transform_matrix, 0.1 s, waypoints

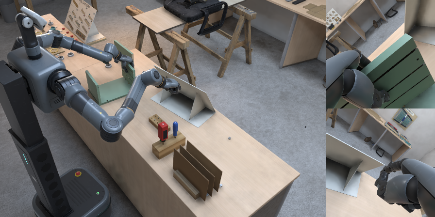R 546 -424 337, 13 -4 -99, 96 -26 14, 0, tips 35 77 94, 30 110 120, 6 40 65, -13 38 59. L 706 130 137, 2 -1 -100, -95 30 -2, 9, tips 17 -34 123, 25 -59 125, 6 -59 124, -14 -59 120. Base. Camera -464 -1336 1466, 53 51 -67, 70 -72 1
right matrix: 0.264 0.955 0.133 0.546 0.965 -0.261 -0.037 -0.424 0.000 0.138 -0.990 0.337; gripper: 0.000; thumb: 0.035 0.077 0.094; index: 0.030 0.110 0.120; middle: 0.006 0.040 0.065; ring: -0.013 0.038 0.059
left matrix: -0.303 -0.953 0.019 0.706 -0.953 0.303 -0.013 0.130 0.006 -0.022 -1.000 0.137; gripper: 0.009; thumb: 0.017 -0.034 0.123; index: 0.025 -0.059 0.125; middle: 0.006 -0.059 0.124; ring: -0.014 -0.059 0.120
base: 0.000 0.000 0.000

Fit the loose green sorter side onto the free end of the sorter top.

right matrix: 0.252 0.958 0.133 0.546 0.968 -0.250 -0.035 -0.424 0.000 0.138 -0.990 0.337; thumb: 0.035 0.078 0.094; index: 0.029 0.110 0.120; ring: -0.013 0.038 0.060
left matrix: -0.303 -0.953 0.020 0.706 -0.953 0.303 -0.012 0.130 0.006 -0.023 -1.000 0.129; gripper: 0.000; thumb: 0.025 -0.077 0.098; index: 0.022 -0.028 0.108; middle: 0.006 -0.043 0.115; ring: -0.013 -0.054 0.118
